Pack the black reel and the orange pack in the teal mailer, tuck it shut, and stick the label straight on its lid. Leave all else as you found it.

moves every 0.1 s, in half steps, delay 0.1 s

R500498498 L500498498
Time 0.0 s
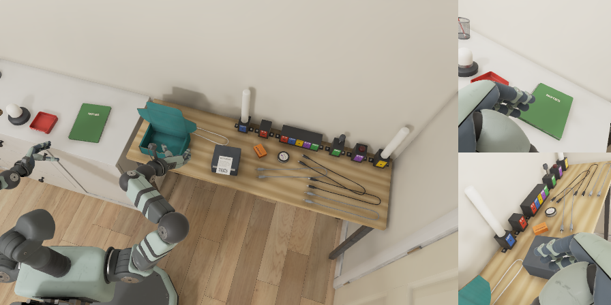C562 R452799415492546589594532492081t513490603i518589604m503590605r489590602e462755325 L326815421574550545557487419081t513510603i518411604m503411605r489410602e254777336

R500496498 L500496498
R500486498e500488502 L500486498e500488502
R500474496e500474502 L500472498e500472502
R500460496e500460502 L500460498e500460502
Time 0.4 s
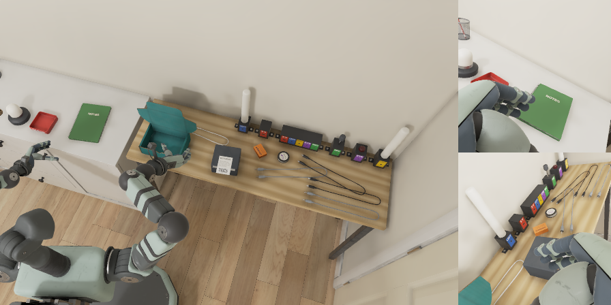C562 R452795415492546589594532492081t513490603i518589604m503590605r489590602e462752325 L326811421574550545557487419081t513510603i518411604m503411605r489410602e254774336

R500452496e498456502 L500452496e502454500
R500444498e498454500 L500446496e502452500
R500448498e498454500 L500448498e502454500
R500452498e498456502 L500452498e502454502
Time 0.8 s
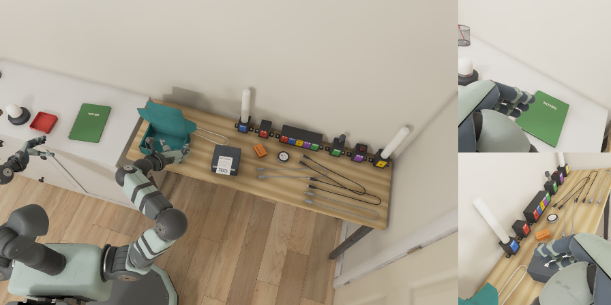C562 R452786415492546589594532492081t513490603i518589604m503590605r489590602e462743324 L326802421574550545557487419081t513510603i518411604m503411605r489410602e254765336

R500456498e498456502 L500456498e502456502
R500456498e500458502 L500456498e502456502
R500456498e500458502 L500456498e502458502
R500456498e500458502 L500456498e500458502
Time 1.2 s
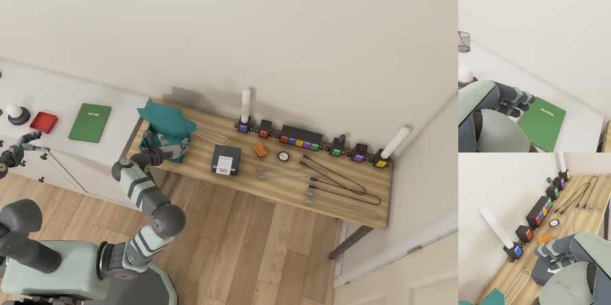C562 R452776415492546589594532492081t513490603i518589604m503590605r489590602e462734324 L326792421574550545557487419081t513510603i518411604m503411605r489410602e254755335

R500458498e500458502 L500458498e500458502
R500460498e500458502 L500458498e500458502
R500460498e500458502 L500458498e500458502
R500456498e500458502 L500456496e500458502
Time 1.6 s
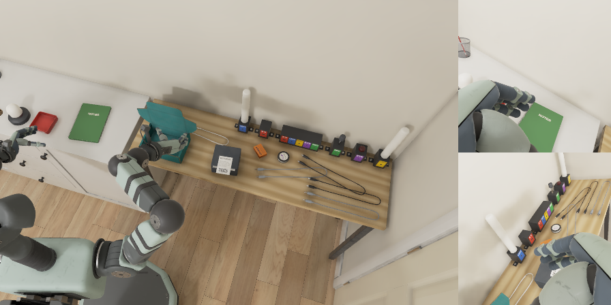C562 R452767415492546589594532492081t513490603i518589604m503590605r489590602e462725324 L326782421574550545557487419081t513510603i518411604m503411605r489410602e254746336

R500456496e500458502 L500456496e500458502
R500460496e500458502 L500460498e500458504
R500468498e502460506 L500468498e500462506
R500480498e502472506 L500480498e500474506
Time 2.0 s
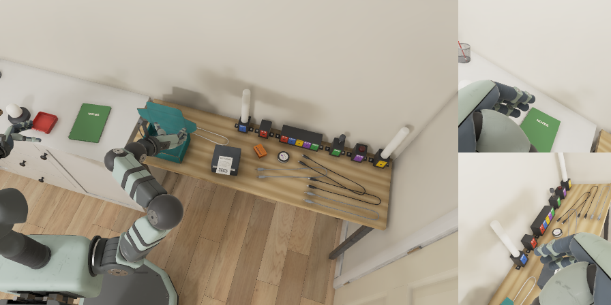C562 R452759415492546589594532492081t513490603i518589604m503590605r489590602e462716325 L326775421574550545557487419081t513510603i518411604m503411605r489410602e254738336

hold
hold
hold
hold
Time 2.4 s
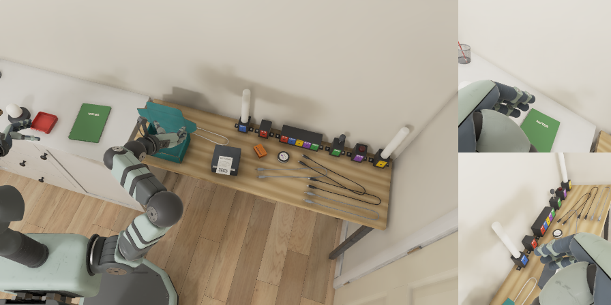C562 R452759415492546589594532492081t513490603i518589604m503590605r489590602e462715325 L326775421574550545557487419081t513510603i518411604m503411605r489410602e254737336

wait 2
Li499500500m500511500r500504501
Li497500500m500533492r500523499
Li496500500m501547473r501550481
Li496500500m502538461r502549460
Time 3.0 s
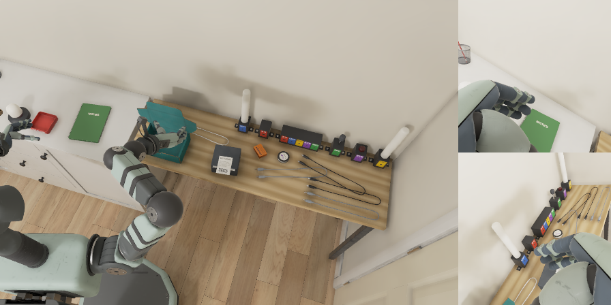C562 R452759415492546589594532492081t513490603i518589604m503590605r489590602e462714325 L326775421574550545557487419070t513510603i515411604m504445596r489438599e254737336

Lm502519467r503528457
Lm501505483
Lm500501494
Lr500500497
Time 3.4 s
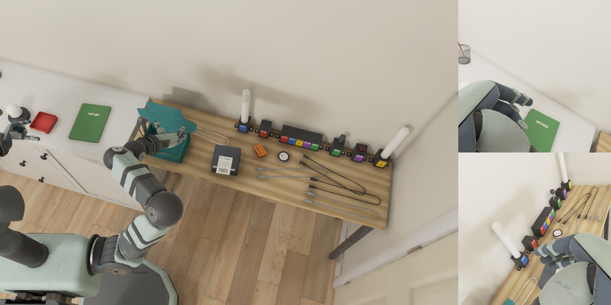C562 R452759415492546589594532492081t513490603i518589604m503590605r489590602e462714325 L326775421574550545557487419061t513511603i513411604m505463563r492466557e254737336

hold
Ri499500500m500489500r500496501
Ri497500500m500467492r500476499
Ri496500500m501453473r501450481
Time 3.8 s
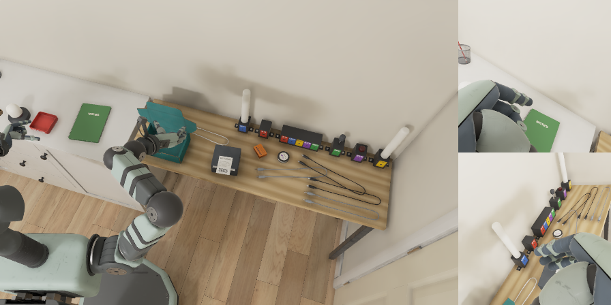C562 R452759415492546589594532492079t513490603i517589604m503575604r489581603e462714325 L326775421574550545557487419061t513511603i513411604m505464562r492466556e254737336

Ri496500500m502462461r502451459
Rm502481467r503473456
Rm501495483
Rr500499493
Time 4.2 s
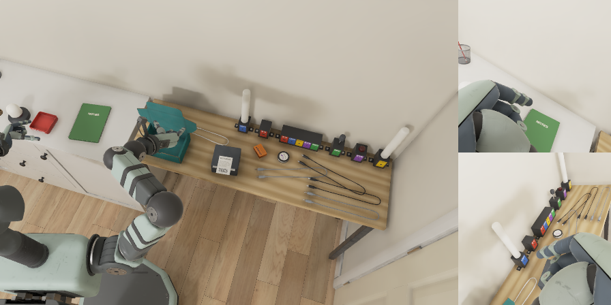C562 R452759415492546589594532492061t513490603i513589604m505537563r492534557e462714325 L326775421574550545557487419061t513511603i513411604m505464562r492466556e254737336

Rr500500498
Rm500500499 B501499498
B504495491
R502500498r500500499 B510488480
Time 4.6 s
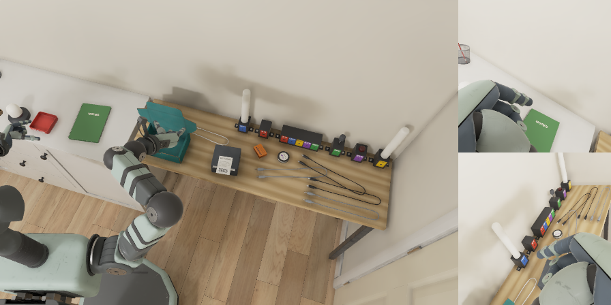C562 R455758414494546589594532490061t513489603i513589604m505537562r492534556e463714324 L329774422575550544556487418061t513511603i513411604m505464562r492466556e255737338

L506500500 B517480468
B523472457
B527466447
B531460438
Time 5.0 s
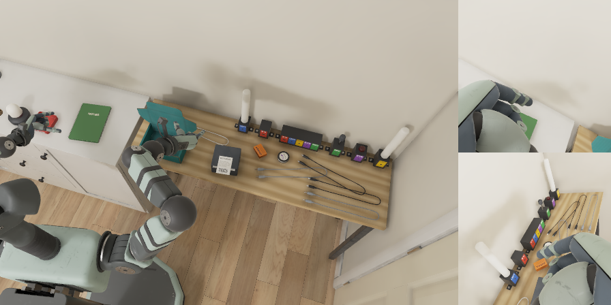C562 R479759412504546589593532480061t513489603i513589604m505537562r492534556e477715321 L354775434579550535547487413061t513511603i513411604m505464562r492466556e273736359

B534455430
B536452425
B537450422
B539448419
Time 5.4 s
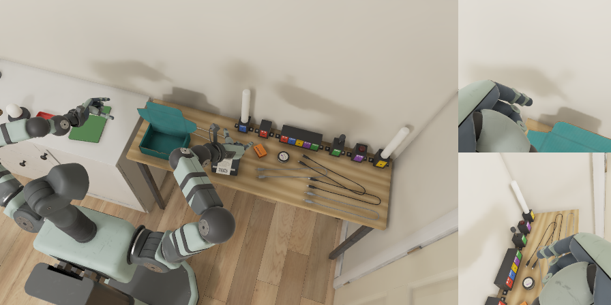C562 R528759396525546585585532458061t513489603i513589604m505537562r492534556e501715310 L413775448585550515524487404061t513511603i513411604m505464562r492466556e309736391

B539448420
B538450422
B535453426
B533456431
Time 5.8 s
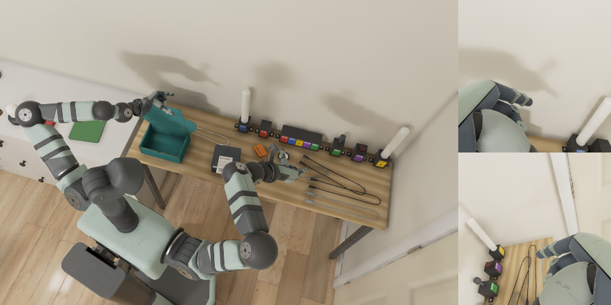C562 R566759375541546579575532442061t513489603i513589604m505537562r492534556e524715294 L463775449586550497504487401061t513511603i513411604m505464562r492466556e355737416

L494496494 B529461439
B526467448
B521474458
B516481469
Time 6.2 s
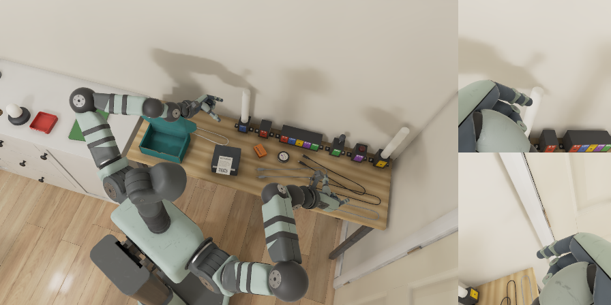C562 R593759350554546571564533430061t513489603i513589604m505537562r492534556e537715279 L504775440585550483487487402061t513511603i513411604m505464562r492466556e390736427

B510488481
hold
hold
R494500504500498500500i500497501 L496502502i500503501 B500500500
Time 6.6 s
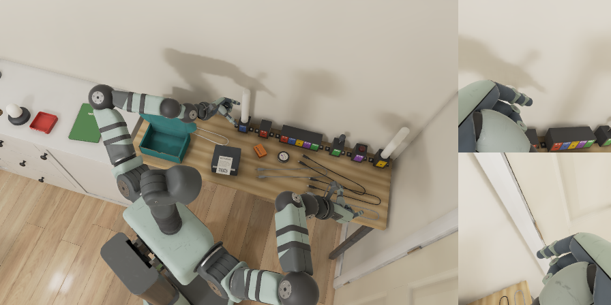C562 R595759347556546569562532429061t513489603i513589604m505537562r492534556e539714276 L509775439584550481485487402061t513511603i513411604m505464562r492466556e397737428

R505524524496490506500t500503501i500493501 L521518513506496504500t500496501i500504501
R521554545489480511500t500505501 L555540525512492509500i500508502r500500499
R532576564485470515500 L581560527513490511500t500484503i500516503m500500498r500500498
R530582572485466515500t500504500i500499500 L583572523513492511500t500498500i500499500m501500500r499500500
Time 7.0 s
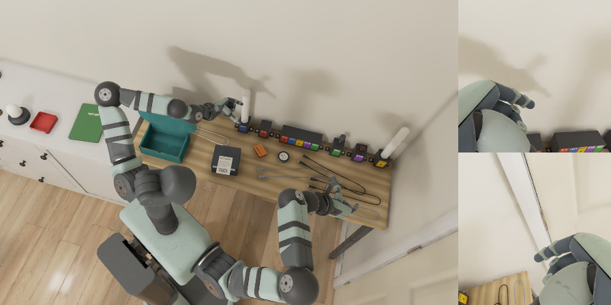C562 R598768356543554572569532435053t513494604i513582605m505537562r492534556e545717281 L518782444583555488490493401050t513504605i513421606m505463562r492466555e412732430

R522584569487464513500t500503500 L575580512511492511500m500500501
R518584565489462511500 L566584502510492509500m500500501r500500501
R523586561489462509500 L560588493510494509500t500503500
R527592558490462505500 L561592491508496508500e614544498
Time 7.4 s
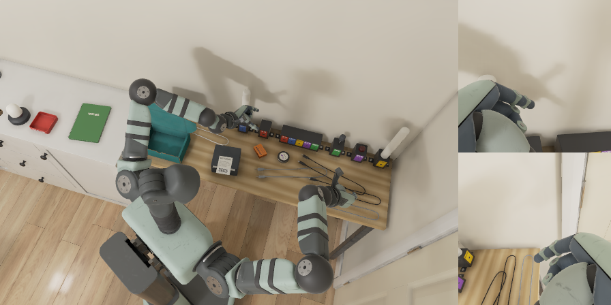C562 R602787371518564575581534452050t513497604i513581605m505537562r492534556e555725288 L533800446579562496495500400054t513506604i513415605m505464562r491466556e438734430

R529596554492462502500 L559598489506496508500e604556496
R531600550492464500500 L553600489504494508500
R532602540492464496500 L543602488502494508500
R532604528493462490500 L537604486500494508500
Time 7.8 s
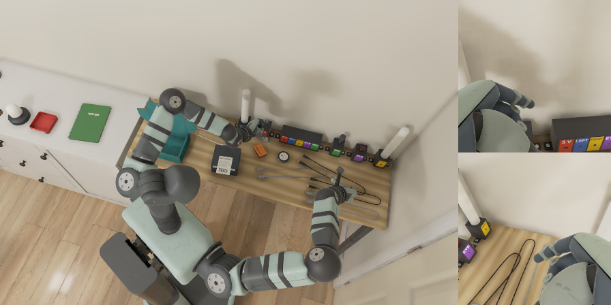C562 R609809381498569573591532473050t513497604i513581605m505537562r492534556e563737296 L545822444575567501498503400054t513506605i513415605m505464562r492466556e459746428

R533606518493464486500 L533606488500494508500
R531606510493466484500 L531604490498494508500
R530608502493466480500 L523602489498494508500
R528606494491466477500 L515596489497494510500
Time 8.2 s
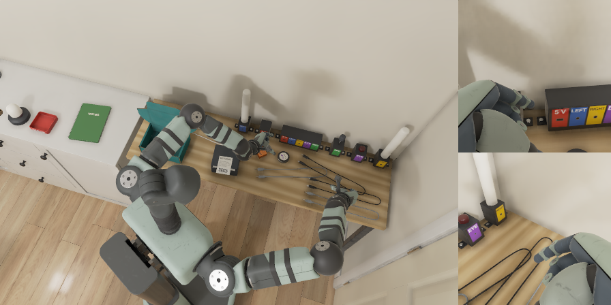C562 R616833383488573567598521496050t513497604i513581605m505537562r492534556e569751302 L552844442570571503502501400054t513506605i513415605m505464562r492466556e473762424

R525598485491468475500 L511578491498494508500
R519590479491470473500 L506560494498494506500
R513574479493476476500 L500532496
R507556482495482482500
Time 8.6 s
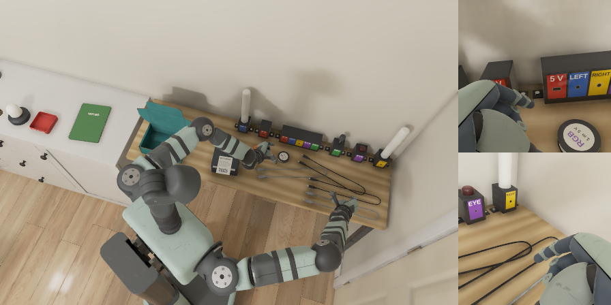C562 R621854379488580559598502517050t513497604i513581605m505537562r492534556e571764306 L554858440567574504506500400054t513506605i513415605m505464562r492466556e478773420

R503530490497490490500
hold
hold
hold
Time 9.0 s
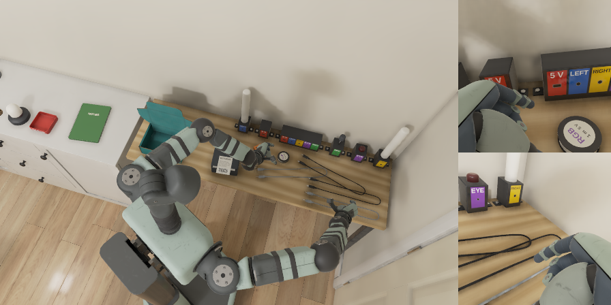C562 R622857378488581558598500520050t513497604i513581605m505537562r492534556e571768306 L554858440567574504506500400054t513506605i513415605m505464562r492466556e478773420

hold
hold
R494494498 L496496500
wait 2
R498498500
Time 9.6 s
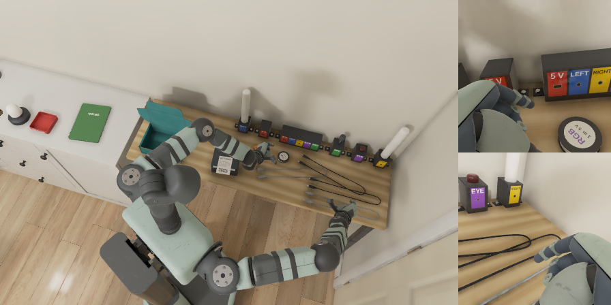C562 R621856378488581558598500520050t513497604i513581605m505537562r492534556e571767306 L554857440567574504506500400054t513506605i513415605m505464562r492466556e478773420

hold
L500500502
L516510505
L534522506
L542528506
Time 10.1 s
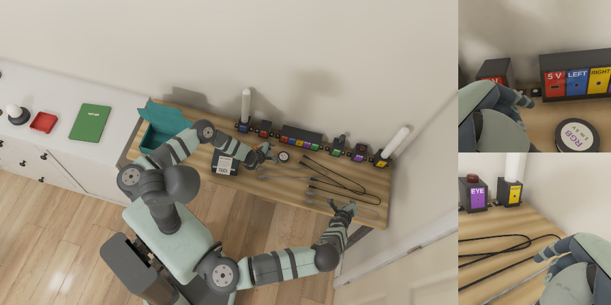C562 R621856378488581558598500520050t513497604i513581605m505537562r492534556e571767306 L558860441567574504506500400054t513506605i513415605m505464562r492466556e480776417

L542528508
L534526508500502500500
L524526505
L510526503
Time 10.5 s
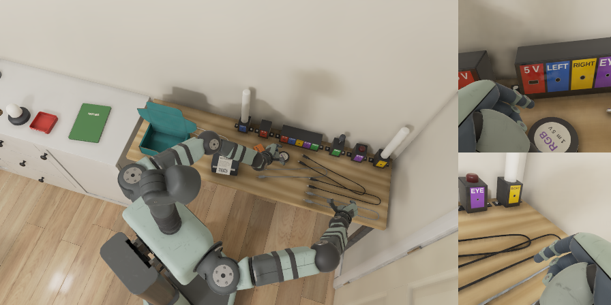C562 R621857378488581558598500520050t513497604i513581605m505537562r492534556e571767306 L566866443567575504505500400054t513506605i513415605m505464562r492466556e484785411

L500526500
L498516500
hold
hold
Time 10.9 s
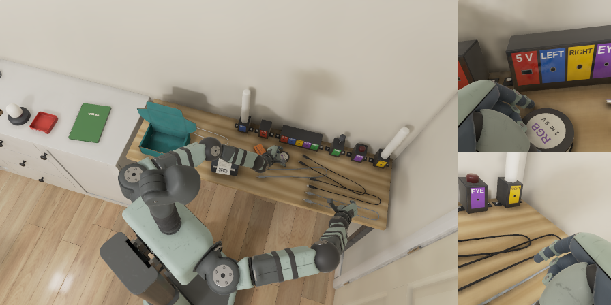C562 R621856378488581558598500520050t513497604i513581605m505537562r492534556e571767306 L567870443567574504505500400054t513506605i513415605m505464562r492466556e484789409

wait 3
L494496500
hold
hold
L496498500
hold
Lt500499500i500501500
Lt500495500i500505500
Lt500492500i500508500
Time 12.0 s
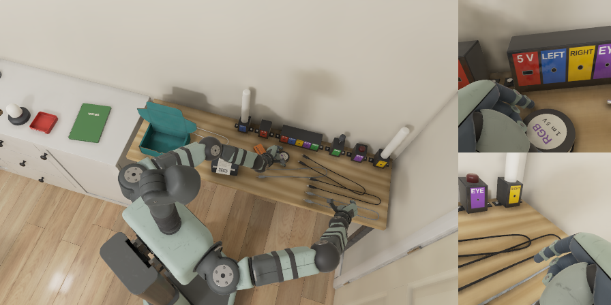C562 R621856378488581558598500520050t513497604i513581605m505537562r492534556e571767306 L566869443567574504505501400053t513505605i513416605m505464562r492466556e484789409

Lt500490500i500509500
Lt500490500i500510500
Lt500490500i500510500
Lt500501500i500501500
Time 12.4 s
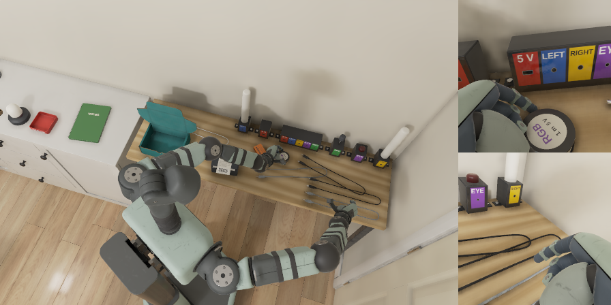C562 R621856378488581558598500520050t513497604i513581605m505537562r492534556e571767306 L566869443567574504505501400033t513492605i513430605m505464562r492466556e484789409

Lt500497500i500504500m500500499r500500499
Lt500493500i500508500m500500497r500500497
Lt501489499i501511499
L496496500m500500497
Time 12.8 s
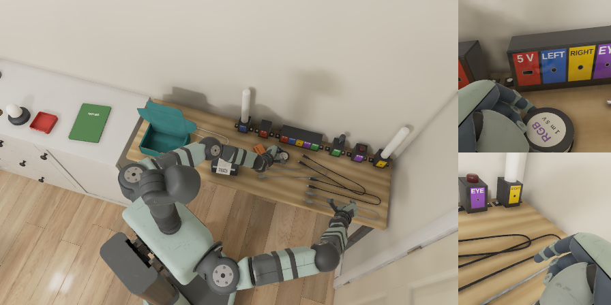C562 R621856378488581558598500520050t513497604i513581605m505537562r492534556e571767306 L566869443567574504505501400032t513492605i512431606m505463561r492466554e484789409

L496480500t500488499i501511499m500500497r500500498
L494462498t500488499i501511499r500500498
L483454487500502500500m500500497r500500498
L465452476500506502500r500500498
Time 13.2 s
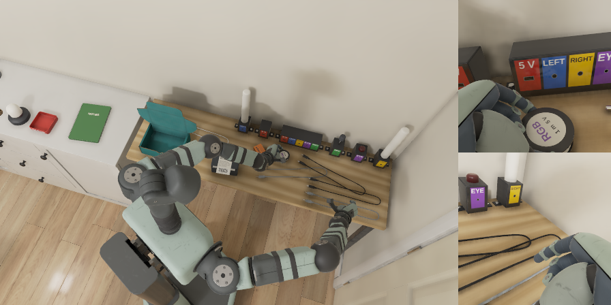C562 R621857378488581558598500520050t513497604i513581605m505537562r492534556e571767306 L566865442567574504505500400031t513491605i513432605m505463557r492466551e483782412

L442450463500510504500
L423448452500514504500m500500498r500499498
L411450445500516504500
L407452445502516506500
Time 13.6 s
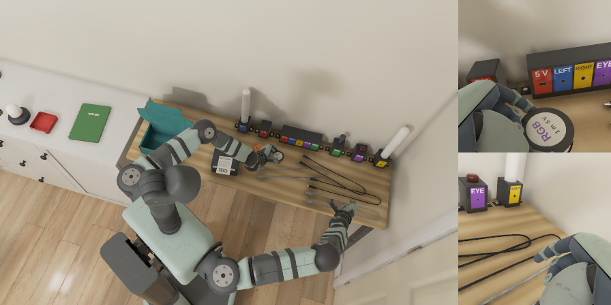C562 R621856378488581558598500520050t513497604i513581605m505537562r492534556e571767306 L550853432565576497495500400031t512491605i513432605m505463554r492465549e476766421

L405456445502514506500t501489499m500499499r500499498
L407456445500514506500
L411460449500514504500
L417464453500514504500e469466514
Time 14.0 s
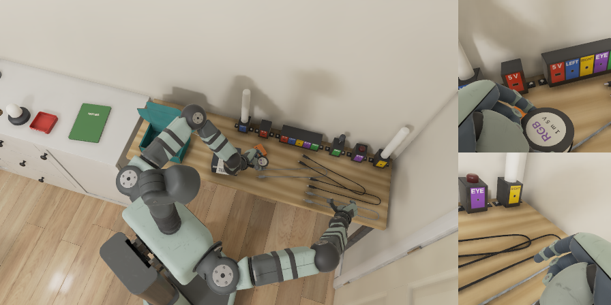C562 R621856378488581558598500520050t513497604i513581605m505537562r492534556e571767306 L531844421561579491485501401032t513491605i513432605m505462553r492464547e468754425

L430470460500512504500e477476509
L448476469500508504500
L471488482
L488496493
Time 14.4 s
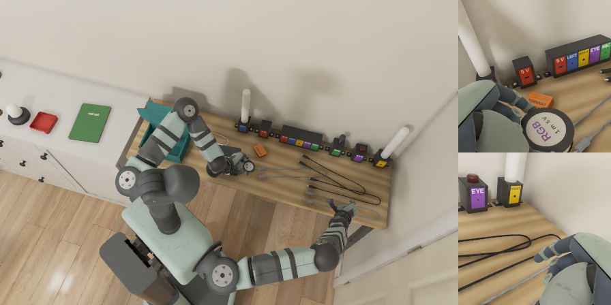C562 R621856378488581558598500520050t513497604i513581605m505537562r492534556e571767306 L520840415559580487479500402032t513491605i513432605m505462553r492464547e465750426

hold
hold
hold
hold
L498500498
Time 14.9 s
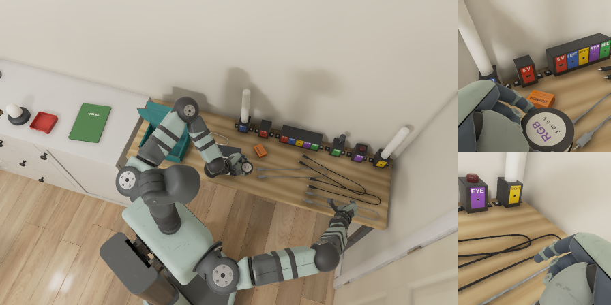C562 R621856378488581558598500520050t513497604i513581605m505537562r492534556e571767306 L520840414558580487479500402032t513491605i513432605m505462553r492464547e465750426

hold
hold
hold
B500501500
B498507505
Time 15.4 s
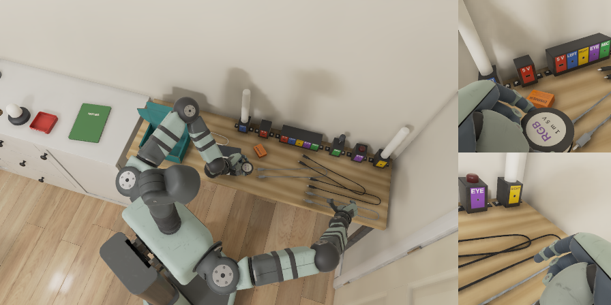C562 R621856378488581558598500520050t513497604i513581605m505537562r492534556e571767306 L520840414558580487479500402032t513491605i513432605m505462553r492464547e466750426

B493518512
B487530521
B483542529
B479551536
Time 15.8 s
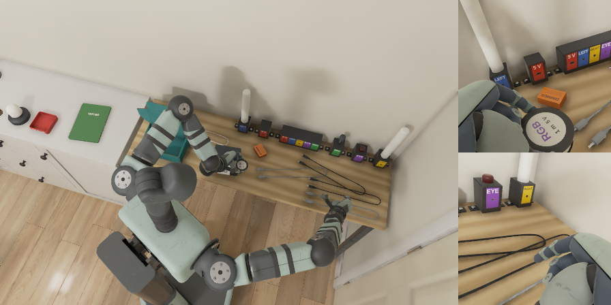C562 R611857388485581557597500524050t513497604i513581605m505537562r492534556e561767318 L508840421558581490483500401032t513491605i513432605m505462553r492464547e448750432

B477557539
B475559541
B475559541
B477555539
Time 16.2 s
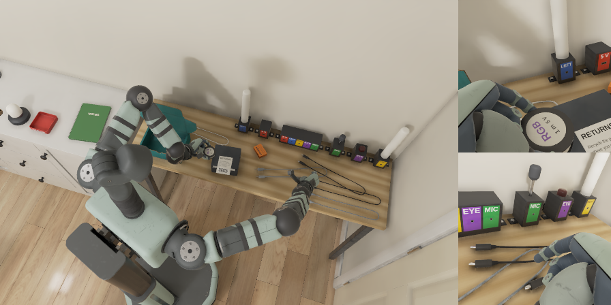C562 R572856420478581555593500537050t513497604i513581605m505537562r492534556e535767341 L466840439560580498496500400032t513491605i513432605m505462553r492464547e410750440

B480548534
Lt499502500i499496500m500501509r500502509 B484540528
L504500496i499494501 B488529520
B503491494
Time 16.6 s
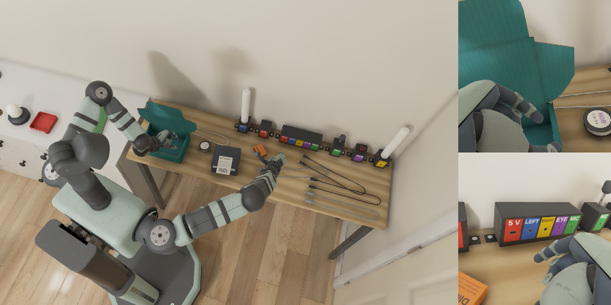C562 R544856438474581553590499544050t513497604i513581605m505537562r492534556e516767355 L437840447560580503505500400022t513484604i513437605m505464560r492466554e383750443

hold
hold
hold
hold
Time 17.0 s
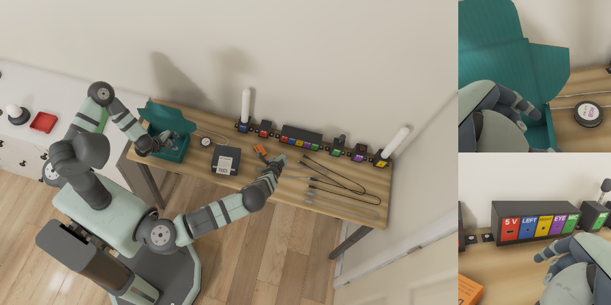C562 R558859431474580554591501542050t513497604i513581605m505537562r492534556e522768351 L451840443558581502502500400024t512486604i513435606m505463562r492466556e392750442

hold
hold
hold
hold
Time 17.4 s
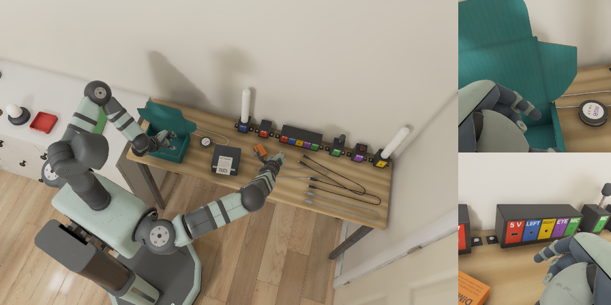C562 R552856433476581553591499543050t513497604i513581605m505537562r492534556e521767352 L445840445560580501503500400024t512486604i513435606m505463562r492466556e390750443

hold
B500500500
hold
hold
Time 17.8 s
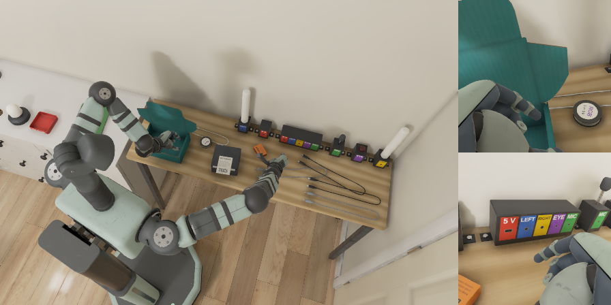C562 R553857432475581553591500542050t513497604i513581605m505537562r492534556e521767351 L446840444560580501502500400024t512486604i513435606m505463562r492466556e390750443

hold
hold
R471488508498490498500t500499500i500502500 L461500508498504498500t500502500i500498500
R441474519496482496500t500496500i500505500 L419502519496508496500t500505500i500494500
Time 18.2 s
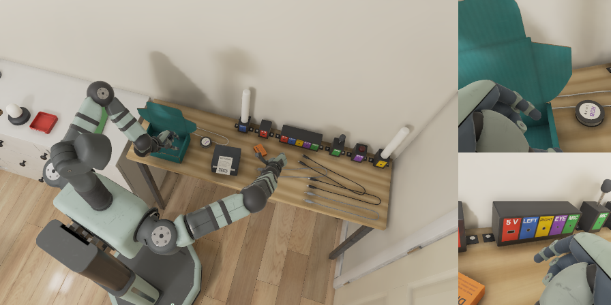C562 R551856433474581552589500545050t513497604i513582605m505537562r492534556e521766352 L444840445560580500502499400025t512487604i513435606m505463562r492466556e386750444

R422464526496478494500t500493499i500507499 L400500524494508494500t500509500i500491500
R422466526496478494500 L407498523496508494500t500511500i500490500
R427470524496476494500 L415498521496508494500t500511500i500489500e316534492
R421472524494474494500 L410498525496508494500t500511500i500489499e316540466
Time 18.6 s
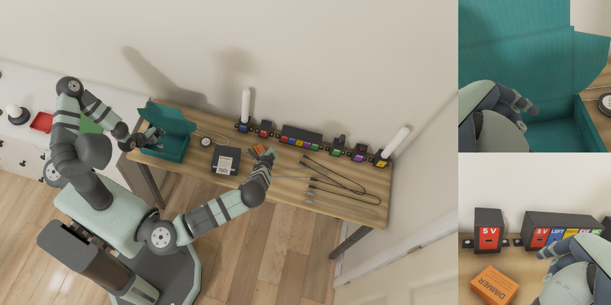C562 R537850438470583547582498557060t513490604i513589604m505537562r492534556e518759354 L426841449562578496498496400040t512496604i513425606m505463562r492466556e348754448

R410472529494472494500 L402496531498508492500t500511499i500490498e315544439
R422478526494476496500 L416496527498506492500t500509499i500492498e356542434
R443488517496482496500 L439498521498504494500
R457492514498486498500 L453500517t501502500
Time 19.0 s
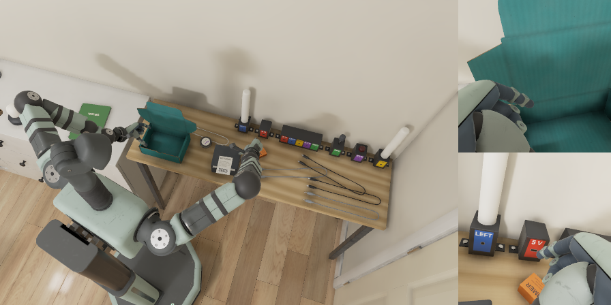C562 R521845443466586537570497571060t513490603i513589604m505537562r492534556e514753359 L409840454566574491494493400059t512509603i513412604m505463562r492466556e317762435

R459496514498488498500 L457500516498502498500e441524451
R457494514496486496500 L457500516496504498500e456510457
R443496519496482496500 L450498525496504496500e483470477
R431496524494478494500 L438498541496504494500e512434497
